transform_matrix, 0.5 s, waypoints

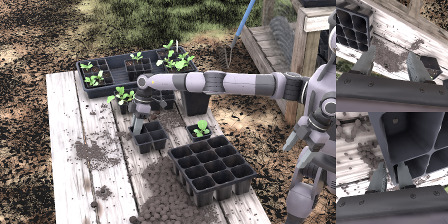R 350 -770 38, 40 -5 -92, 60 77 22, 26. L 438 -89 251, 24 -35 -91, 53 83 -18, 66. Camera 1716 275 1289, -69 -45 -56, -53 85 -2
right matrix: -0.699 0.596 0.396 0.350 0.632 0.773 -0.048 -0.770 -0.335 0.217 -0.917 0.038; gripper: 0.026
left matrix: -0.814 0.530 0.237 0.438 0.437 0.828 -0.351 -0.089 -0.382 -0.182 -0.906 0.251; gripper: 0.066

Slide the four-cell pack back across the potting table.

right matrix: -0.699 0.596 0.396 0.339 0.632 0.773 -0.048 -0.769 -0.335 0.217 -0.917 0.064; gripper: 0.031
